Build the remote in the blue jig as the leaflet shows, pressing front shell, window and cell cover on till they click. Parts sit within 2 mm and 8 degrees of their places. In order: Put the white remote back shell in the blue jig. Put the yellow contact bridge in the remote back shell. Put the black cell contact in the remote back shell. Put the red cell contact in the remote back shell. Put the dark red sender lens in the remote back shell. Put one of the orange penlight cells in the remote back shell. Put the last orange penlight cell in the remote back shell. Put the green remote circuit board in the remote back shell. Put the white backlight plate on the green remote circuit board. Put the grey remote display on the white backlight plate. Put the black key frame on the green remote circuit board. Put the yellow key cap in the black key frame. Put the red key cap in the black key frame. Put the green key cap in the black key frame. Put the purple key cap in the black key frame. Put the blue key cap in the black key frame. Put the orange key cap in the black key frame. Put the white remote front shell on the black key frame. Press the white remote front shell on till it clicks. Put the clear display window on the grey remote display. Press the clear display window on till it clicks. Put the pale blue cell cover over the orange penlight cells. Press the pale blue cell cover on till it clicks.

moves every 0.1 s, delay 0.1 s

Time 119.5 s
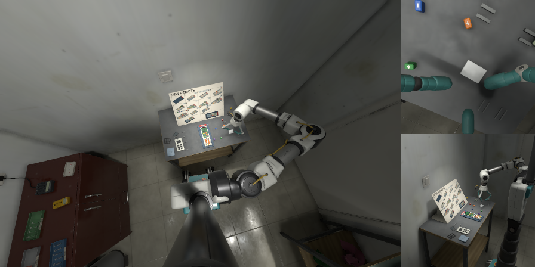C569 R564755357500600500598500519044t500472668i524514667m476514667e628651305

R498519501
R497533502
R496540503
R496538502
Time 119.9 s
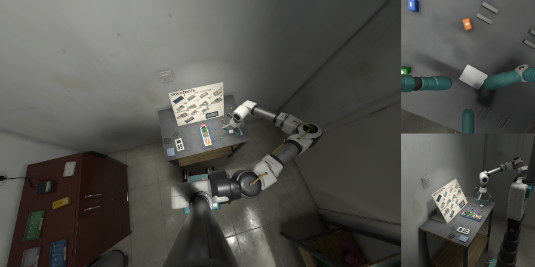C569 R564762358501600500598499519044t500472668i524514667m476514667e627652307

R497531501e493508510
R498521500
R499514499
hold
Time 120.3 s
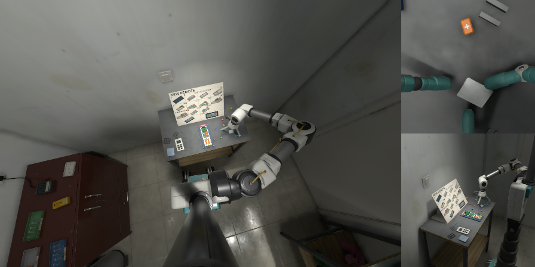C569 R563772359501600500598499519044t500472668i524514667m476514667e624655311

hold
hold
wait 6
Rt500505500i496497500m504497500
hold
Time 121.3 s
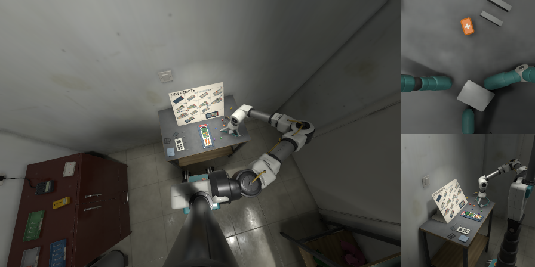C569 R563773359500600500598500519043t500472668i524514667m476514667e624656311

R500499499t500505500i496498500m504498500
Rt500505500i496498500m504498500
Rt500501500i499500500m501500500
Rt500502498i497499498m503498498
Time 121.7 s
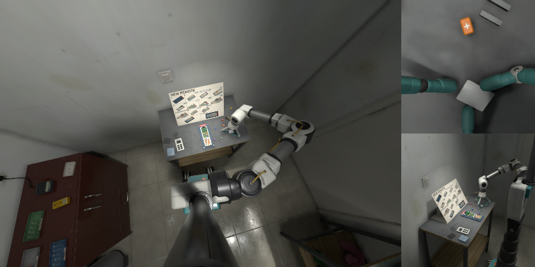C569 R563773359500600500598500519031t500480668i520511668m480511668e624656311

Ri496498498m504498498
hold
hold
hold
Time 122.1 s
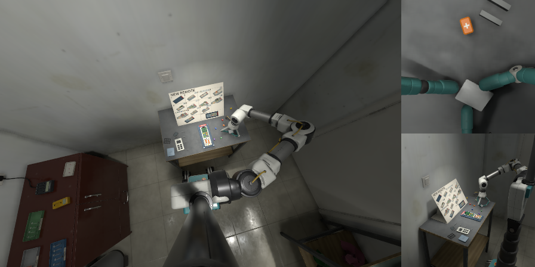C569 R563774359500600500598500519030t500481666i520510667m480510667e624656311

R499491499
R499484499
R497475499
R491471499
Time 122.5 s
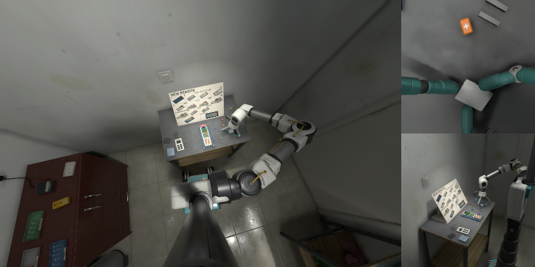C569 R563770359500600500598500519030t500481666i520510667m480510667e625655310

R473474500
R451479501500499500500
R432487502499498500500e462495543
R421493502
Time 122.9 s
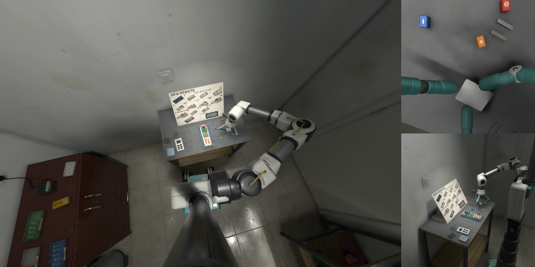C569 R554763359500600500598500520030t500481666i520510667m480510667e622653313

R417497503500498500500
R416499502500498500500
R420499501500497500500
R425499501e442504536
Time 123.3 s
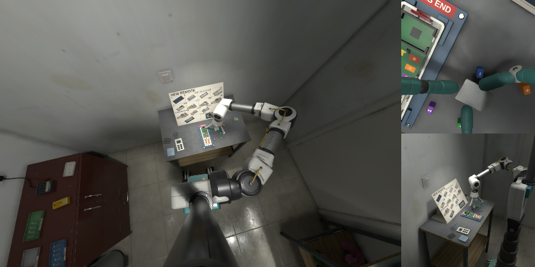C569 R529763360501600500598499522030t500481666i520510667m480510667e606653330

R436501501501498501500
R448503501
R466506500501499501500
R481508499
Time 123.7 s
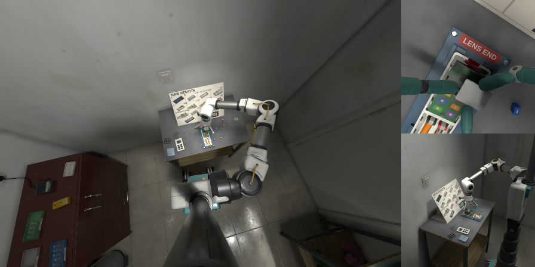C569 R509764361501600500597499524030t500481666i520510667m480510667e589654340

hold
hold
R499501499
hold
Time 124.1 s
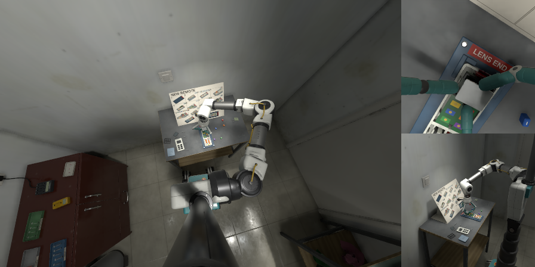C569 R506766361500600500597500525030t500481666i520510667m480510667e585656342

hold
hold
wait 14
R498499499500501500500
R498500499
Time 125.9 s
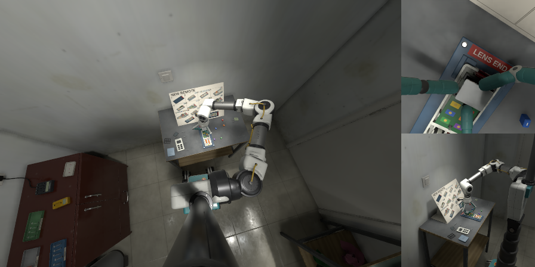C569 R506766361500600500597500525030t500481666i520510667m480510667e585656342

R498502499
R498503499
hold
R499501499
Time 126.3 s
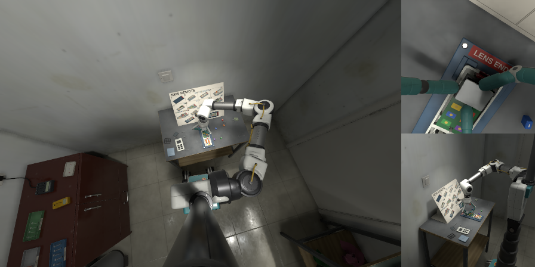C569 R506767361500600500597500524030t500481666i520510667m480510667e584657342

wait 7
Rt500499500i497500499m503500499
R499498499t500496501i500502500m500502500
R499496499t500493501i504504500m497504500
R499494499t500493501m496504500
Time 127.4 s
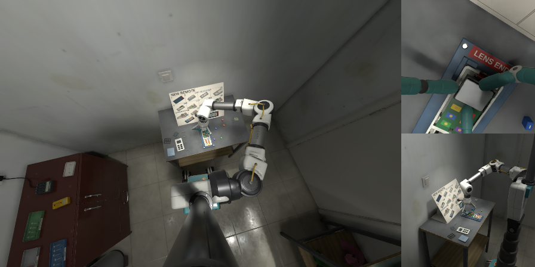C569 R506767361500600500597500524031t500479666i520510667m480510667e584657342

R499490499i504502500
R499486499m498501500
R500488499
R500492499
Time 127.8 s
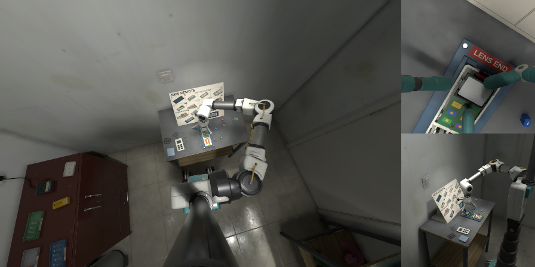C569 R506765361500600500597500524043t500472667i524514667m476514667e585656342

hold
hold
hold
R504498501500507500500
R510498503500515500500
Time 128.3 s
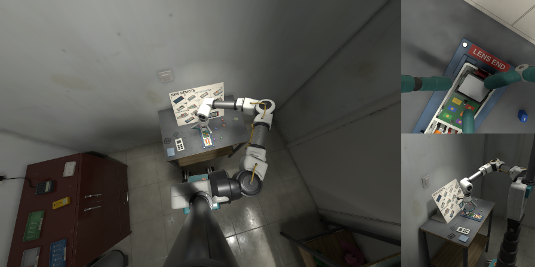C569 R506763361500600500597500524044t500472667i525514667m476514667e585655342

R522497508500528500500
R533496511500541500500e525497488
R541495515500551499500e530496485
R545494516500557499500e534495482
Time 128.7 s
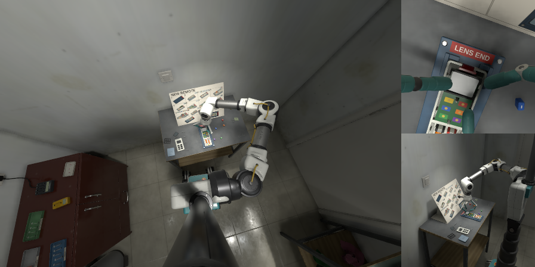C569 R512762363500600500600500499044t500472667i525514667m476514667e590655339

R547494517500560500500e533496481
R548493518500561500500e534498479
R548493518501561500500e532497479
R549494518500561499500
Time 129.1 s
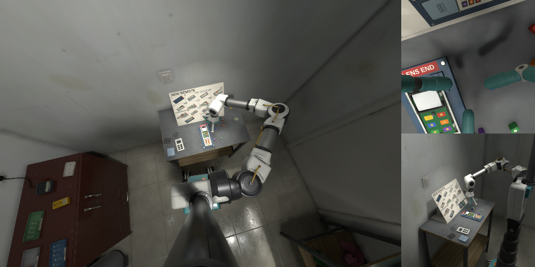C569 R527761369500600500579500439044t500472667i525514667m476514667e600653334

R548494517500561499500
R548494518500561499500
R548493518501561499500
R548493518501561500500
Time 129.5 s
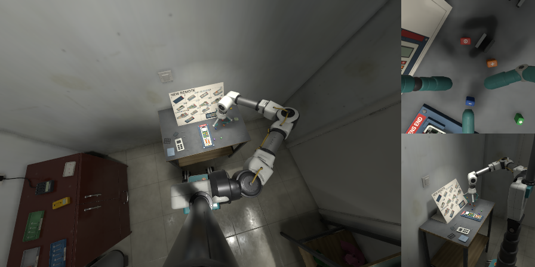C569 R542759375500600500523500403044t500472667i525514667m476514667e609652327

R548493518500561500500e519500483
R548494517500562500500e517498484
R548494517500562499500
R548494517500561499500
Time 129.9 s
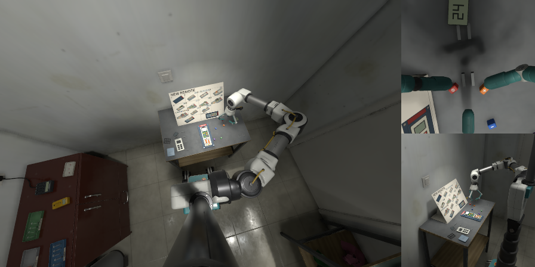C569 R557757381500600500457500410044t500472667i525514667m476514667e615651321

R545494516500557499500
R542494515501553500500
R536495513501545500500
R529495510500537500500
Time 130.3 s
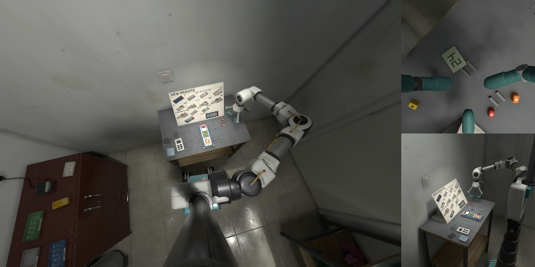C569 R572755387500600500411500454044t500472667i525514667m476514667e619652317

R521496507500527499500
R513497504500518499500
R506498502500510499500
hold
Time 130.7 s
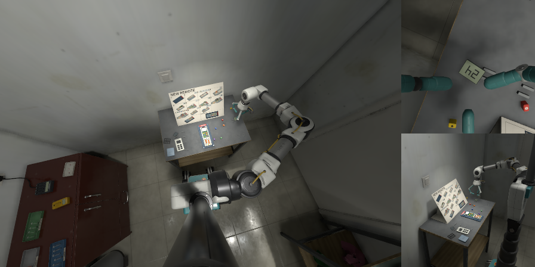C569 R580755390500600500401500488044t500472667i525514667m476514667e620652315

hold
hold
hold
R500508498499500502500e498503502
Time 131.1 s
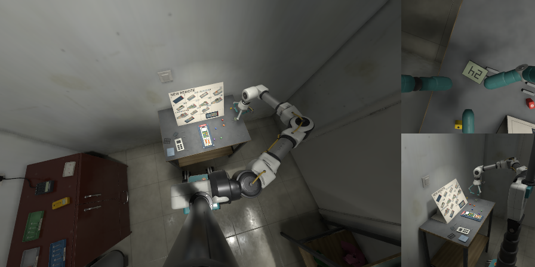C569 R581755390500600500400500492044t500472667i525514667m476514667e620652316

R501518496497499505500
R502531495495499508500
R502539494494498510500
R502537495496499509500
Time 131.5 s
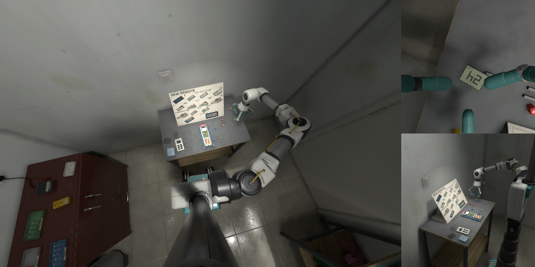C569 R581762390495600496401495491044t500472667i525514667m476514667e620655317

R501529496497499506500
R500519497
R499512498
R499507498
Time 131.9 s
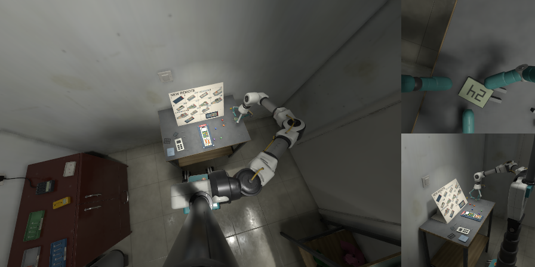C569 R581772388488599492401488490044t500472667i525514667m476514667e618661318

hold
hold
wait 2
R498498499t500504500i495498500m504497500
Ri491495500
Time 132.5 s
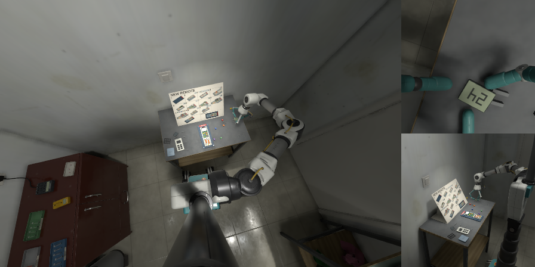C569 R581773388488599492401487490044t500472667i525514667m476514667e618662318

Rt500504500i496498500m504498500
Rt500504500i496498500m504498500
Rt500504500i501501500m500501500
R499499498t500500501i499500500m501500500
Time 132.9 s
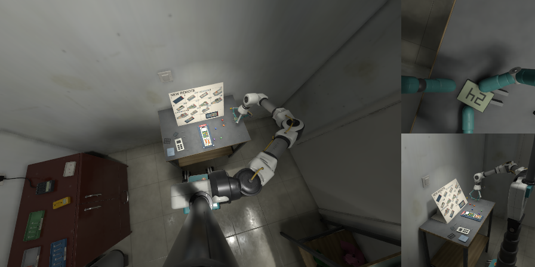C569 R581773388488599492401487490031t500478667i518510667m480511667e618662318

Rt500502499i496497498m504498498
Rm505497498
Rt500503499i496498499
Rt500502500i498499500m502498500
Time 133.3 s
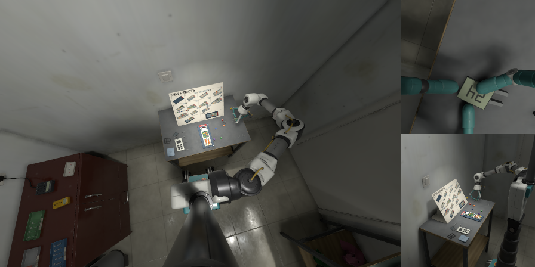C569 R581773388488599492401487490024t500481666i514508666m484510666e618662318

Rt500499501i501501502m499500501
Rt500499501i503502502m499501502
hold
hold
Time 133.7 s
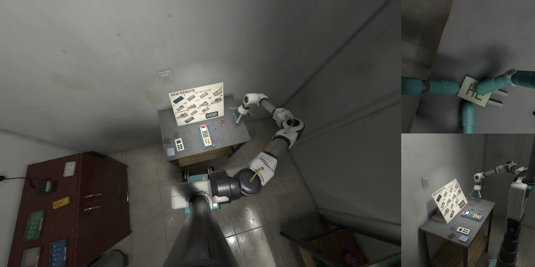C569 R581773388488599492401487490022t500481667i514508666m485509667e618662318

Ri502501501
Ri502501501
hold
Ri502501502
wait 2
R499498499t500494501i508504502m494503500
Rt500491500i512507501m491505500
R499497499i513507501m493504500
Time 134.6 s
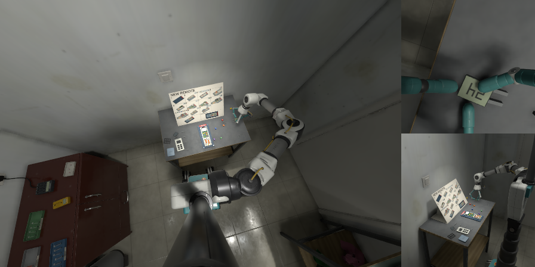C569 R581773388488599492401487490032t500477668i520511667m481511668e618662318

R499495499i509505501
R499492499t500499500i503502500
R499485499i496498500
R499462499i495497499
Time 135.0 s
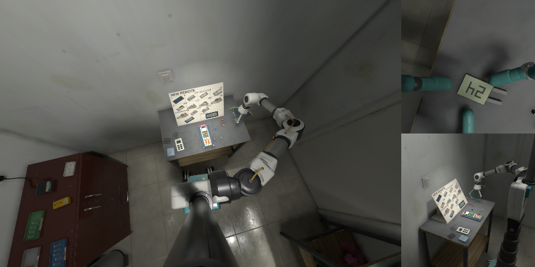C569 R581772388488599492401487490047t500472667i530517668m476514668e618662318

R498442499i496498499
R499447498
hold
R499487498
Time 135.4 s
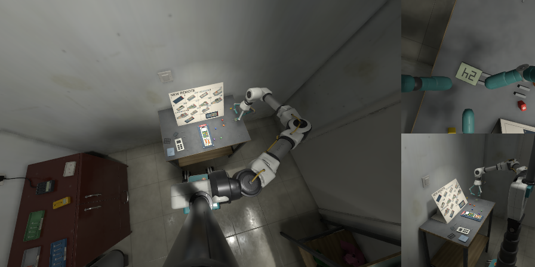C569 R581757389488599493401487490044t500472667i525515667m476514668e621657315

R499495499
R499497499
hold
R499500499
